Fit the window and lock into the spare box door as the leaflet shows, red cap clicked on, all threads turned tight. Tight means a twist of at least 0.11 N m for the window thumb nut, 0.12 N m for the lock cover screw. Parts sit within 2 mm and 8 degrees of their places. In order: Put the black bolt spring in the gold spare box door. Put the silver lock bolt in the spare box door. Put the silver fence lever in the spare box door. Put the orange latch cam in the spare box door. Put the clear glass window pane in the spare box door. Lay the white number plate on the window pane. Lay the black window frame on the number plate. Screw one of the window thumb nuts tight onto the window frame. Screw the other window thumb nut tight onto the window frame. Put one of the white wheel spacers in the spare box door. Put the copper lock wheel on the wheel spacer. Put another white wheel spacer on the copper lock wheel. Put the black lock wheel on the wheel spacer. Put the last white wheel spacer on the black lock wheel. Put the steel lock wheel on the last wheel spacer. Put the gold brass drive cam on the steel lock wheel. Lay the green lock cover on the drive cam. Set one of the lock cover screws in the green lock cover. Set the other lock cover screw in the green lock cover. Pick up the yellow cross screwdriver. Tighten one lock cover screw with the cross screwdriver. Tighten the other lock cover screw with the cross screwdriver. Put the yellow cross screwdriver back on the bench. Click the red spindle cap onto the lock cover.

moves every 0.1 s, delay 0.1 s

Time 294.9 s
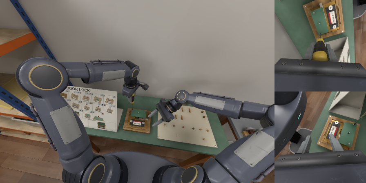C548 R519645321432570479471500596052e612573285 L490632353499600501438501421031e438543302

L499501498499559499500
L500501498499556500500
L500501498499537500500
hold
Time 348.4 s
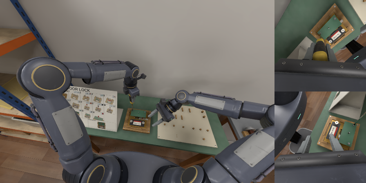C548 R519645321432570479471500596052e612573285 L490632353500600501550501413030e440542301

hold
L500501499500498500500
L500501499500495500500
L500500499500494500500
L500499498
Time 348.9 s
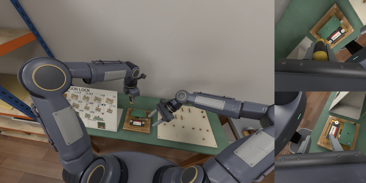C548 R519645321432570479471500596052e612573285 L490632353499600501552501415030e441542301

L499497498
L499493499
L500488499500496500500
L503486499500492500500
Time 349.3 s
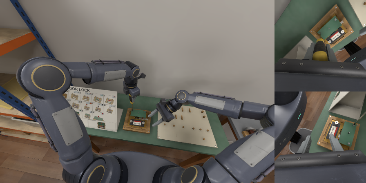C548 R519645321432570479471500596052e612573285 L490631353499600501555501416030e440541300

L512489497500486500500
L523493495500479500500
L534497494500473500500
L541498494500470499500
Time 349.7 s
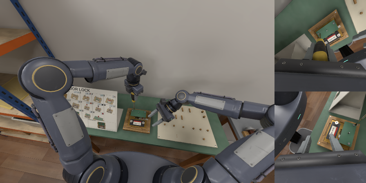C548 R519645321432570479471500596052e612573285 L495627352499600501570501428030e443541300

L540499494500471499500
L533501494500475499500
L521505495500483500500
L509509497500492500500
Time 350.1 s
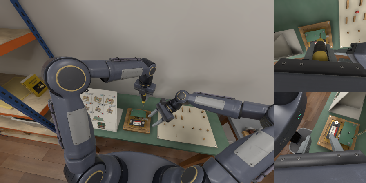C548 R519645321432570479471500596052e612573285 L512628350499600500593501464030e456542303

L502507499
hold
hold
hold
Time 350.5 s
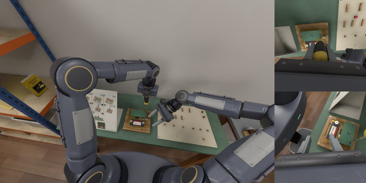C548 R519645321432570479471500596052e612573285 L513630349499600500595501468030e457542303

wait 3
L499501499
L499502499
L499503499500501500500
L499503499500507500500
L499502499500515500500
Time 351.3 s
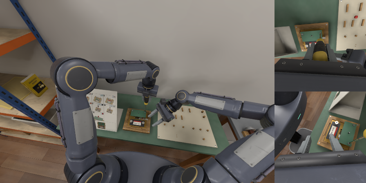C548 R519645321432570479471500596052e612573285 L513631349499600500594501467030e457543304

L499501499500519499500
L500500499500518499500
L500500499500512500500
hold
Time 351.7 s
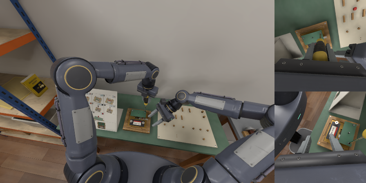C548 R519645321432570479471500596052e612573285 L513632349500600500585500447030e456543305

hold
hold
hold
L499500499500503499500
L499500498500523499500
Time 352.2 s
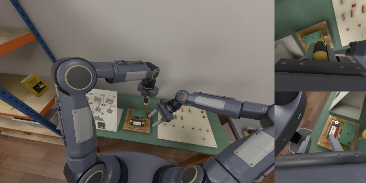C548 R519645321432570479471500596052e612573285 L513632350499600500582501443030e456544305

L499500498500544499500
L500500498500556500500
L500500498499557500500
L499500498499559499500
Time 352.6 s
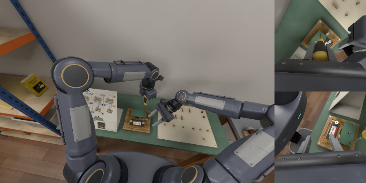C548 R519645321432570479471500596052e612573285 L513632349499600501525501403030e452545308

L499501499499558499500
L499500499499559499500
L499500499500558500500
L499500499500558500500
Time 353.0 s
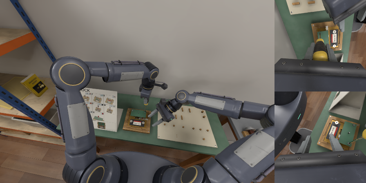C548 R519645321432570479471500596052e612573285 L513632349500600500446500416030e448548312

L499501499500558500500
L499500499499559500500
L499500499499555499500e491513513
L499500499500536499500
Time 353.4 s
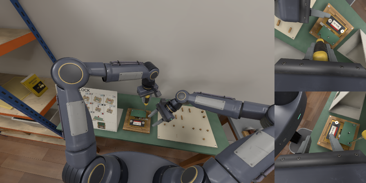C548 R519645321432570479471500596052e612573285 L513632349500600499402499480030e445552317

L499500499500514499500
hold
L500500499500500500500
hold
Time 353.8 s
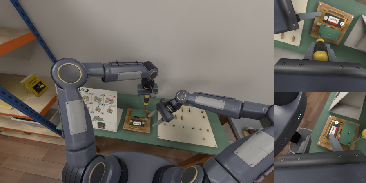C548 R519645321432570479471500596052e612573285 L513631349500600499400500493030e444553317

L500498499
L500496499500496500500
L500496499500478500500
L500497499500457499500
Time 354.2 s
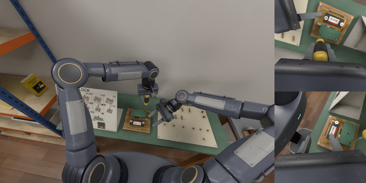C548 R519645321432570479471500596052e612573285 L513631349500600499402499481030e445552317

L500498499500447500500
L499499499500445500500
L499499499500444500500
L499499499500443500500
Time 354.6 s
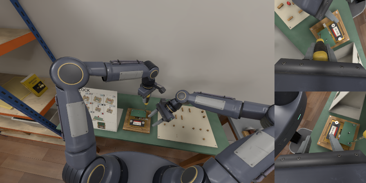C548 R519645321432570479471500596052e612573285 L513631349501600499443500418030e448548312

L499499499500444500500
L499499499500444500500
L499499499500444500500
L499499499500444501500
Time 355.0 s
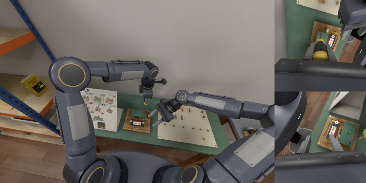C548 R519645321432570479471500596052e612573285 L513631349501600500520500402030e451545308

L499499499500444501500
L500499499500443500500
L500499499501444500500
L499499499500444500500
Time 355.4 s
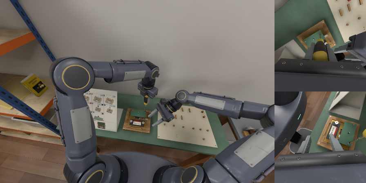C548 R519645321432570479471500596052e612573285 L513630349500600500578500437030e454543305

L499499499500443500500
L499499499500444500500e508496494
L499499499501443500500
L499499499500443500500
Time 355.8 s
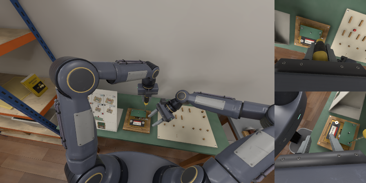C548 R519645321432570479471500596052e612573285 L513631349500600500599500512030e458542301

L499499499500443500500
L499499499500443500500
L499499499501444500500
L499499499500443500500
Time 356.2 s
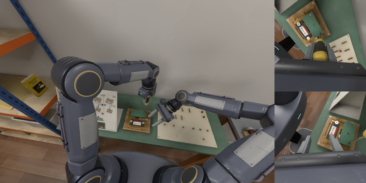C548 R519645321432570479471500596052e612573285 L513631349499600500561500579030e463540298

L499499498500443500500
L499500499500448500500
L499500499501466500500
hold
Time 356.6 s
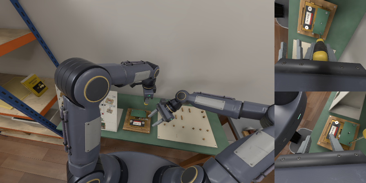C548 R519645321432570479471500596052e612573285 L513631349499600500486500599030e469539293

hold
L499499499500500500500
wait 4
L499501499
L499503499500501500500
L499503499500507500500
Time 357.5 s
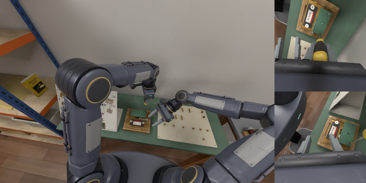C548 R519645321432570479471500596052e612573285 L513631349499600500484500599030e469539293

L499503499500517500500
L499504499500533500500
L498504499499546500500
L498504499499554500500
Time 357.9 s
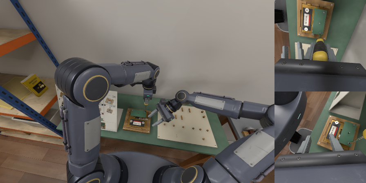C547 R519645322432570479471500596052e612573285 L513631349499600500526500597030e466540296

L498504499500556500500
L498504498500555500500
L498504499499555500500
L499504499499555500500
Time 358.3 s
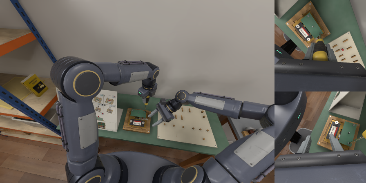C547 R519645322432570479471500596052e612573285 L513631350500600501586500552029e461541299

L499504499499556500500
L498504498500555500500
L499501498500556500500
L499502498500556500500
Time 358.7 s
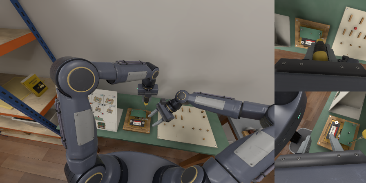C548 R519645321432570479471500596052e612573285 L513632349500600501597500476029e457542303

L499502499499556500500
L499501499499555500500
L499501499500554500500
L499501498500555500500
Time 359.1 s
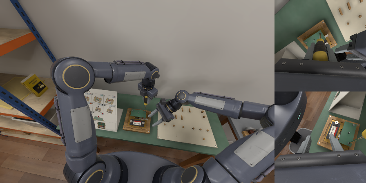C548 R519645321432570479471500596052e612573285 L513632349500600500560500420029e454544306

L499501499500555500500e489509513
L500501499500556500500
L499501499500556500500
L499501499500555500500
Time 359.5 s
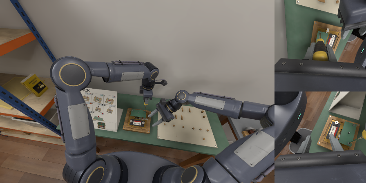C548 R519645321432570479471500596052e612573285 L513632349500600500487500401029e450547310

L499501499500555499500
L500501499499555500500
L500501499500555500500
L500501499500556499500
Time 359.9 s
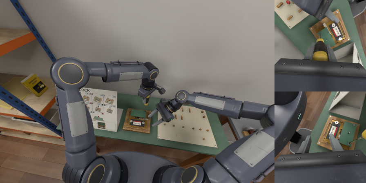C548 R519645321432570479471500596052e612573285 L513632349500600500422500438029e447550314

L499501499500552499500
L500501499499534499500
L500501499500514499500
L500501498500503499500
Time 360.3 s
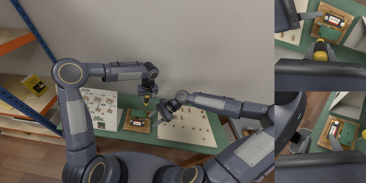C548 R519645321432570479471500596052e612573285 L513632349500600500400500492029e444553317

hold
L500500499
L500498499
L500496499500497500500
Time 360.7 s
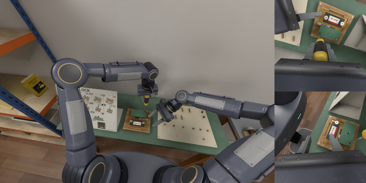C548 R519645321432570479471500596052e612573285 L513632349500600500400500492029e444553317

L500495498500478500500
L500497498500457499500
L499499499500446499500
L499499499500445500500
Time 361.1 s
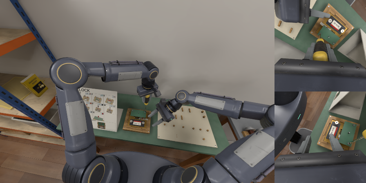C548 R519645321432570479471500596052e612573285 L513631349501600500416501446029e446550314

L499499500500444501500
L500499500500443500500
L500499499500443500500
L499499498500444500500e507495493
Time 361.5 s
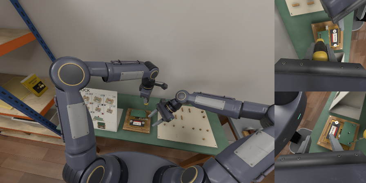C548 R519645321432570479471500596052e612573285 L513631349501600500470500405029e449548311

L499499499500443500500
L499499499500444500500
L499499499500444500500
L499499499500443500500
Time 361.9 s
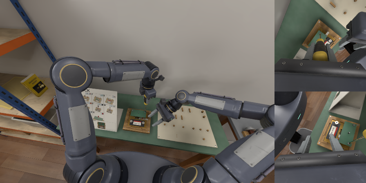C548 R519645321432570479471500596052e612573285 L513631349500600500556500417029e453544307

L499499499500444500500
L499499499500444500500
L499499499500444500500
L499499499500443500500
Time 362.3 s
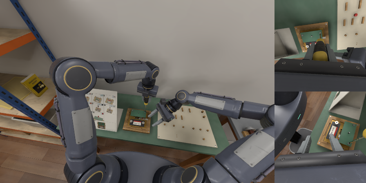C548 R519645321432570479471500596052e612573285 L513631349500600500598500482029e457542303

L499499499501443500500
L499499499501444500500
L499499499500444500500
L499499499500443500500
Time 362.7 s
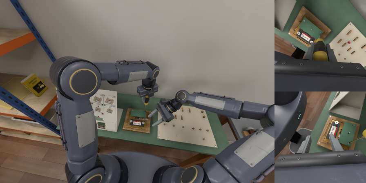C548 R519645321432570479471500596052e612573285 L513631349500600500581500558029e462541299

L499499499500443500500
L499499499500444500500
L499499499500443500500
L499500499500447500500
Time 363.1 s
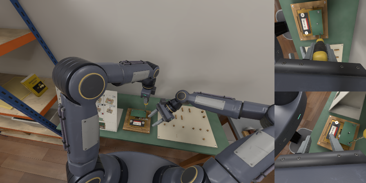C548 R519645321432570479471500596052e612573285 L513631349499600499514501599029e467540295

L499500499501466500500
L499499499501486500500
hold
hold
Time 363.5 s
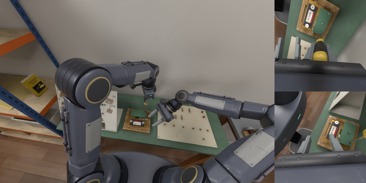C548 R519645321432570479471500596052e612573285 L513631349499600500484500599029e469539293

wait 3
L499500499
L499502499
L499504499499501500500
L499503499499508500500
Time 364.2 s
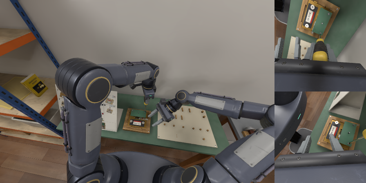C548 R519645321432570479471500596052e612573285 L513631349499600500484500599029e469540294

L499502498500517500500
L499501498500532500500
L499501498499546500500
L499501499499555500500
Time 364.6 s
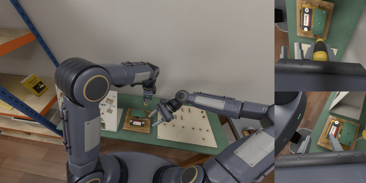C548 R519645321432570479471500596052e612573285 L513632349499600501516499599029e468540295

L499501499499555500500
L499501499499556500500
L498501499499555500500
L498501499499556500500e485505513
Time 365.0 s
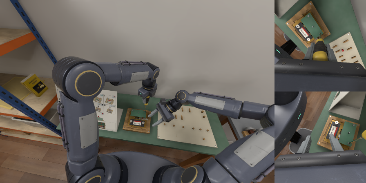C548 R519645321432570479471500596052e612573285 L513632349499600501580500559029e463541299

L499501499499556500500
L499501499499556500500
L499501499500555500500
L499501498500556500500
